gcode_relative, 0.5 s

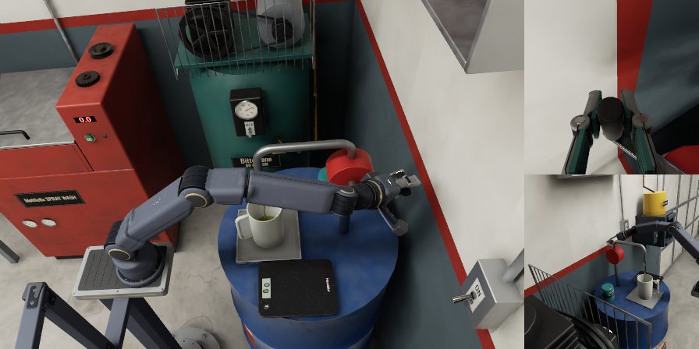R 822 60 323, 78 46 -42, -48 0 -88, 20. Camera 535 -539 1073, -6 66 -75, 100 -1 -9

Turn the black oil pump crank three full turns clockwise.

G91 G1 X-51.9 Y-0.3 Z-143.6 A0.0 B15.9 C-0.1 S11.5
